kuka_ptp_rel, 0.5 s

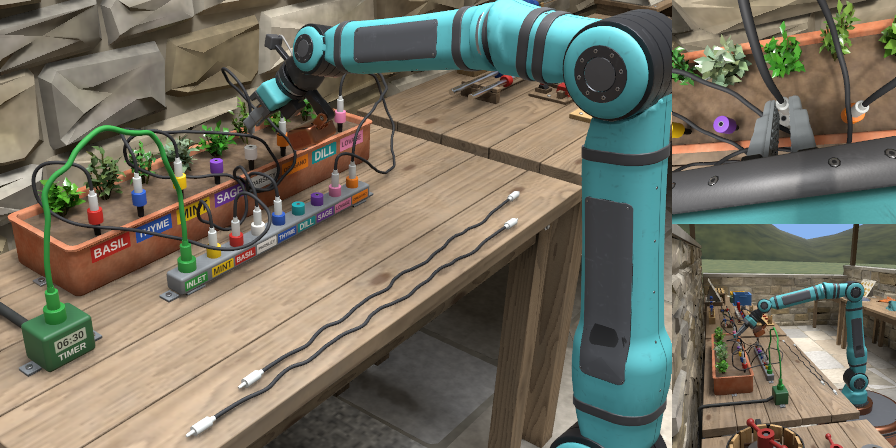R joints 2 3 102 16 32 158, 833 -2 976, 70 11 -71, 16 -99 0, 12. Camera -297 969 1527, 61 -65 -46, -72 -69 1

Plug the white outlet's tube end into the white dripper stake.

PTP_REL {A1 -0.61, A2 -0.05, A3 1.09, A4 -0.42, A5 -0.22, A6 0.67}
GRIP(0.0)
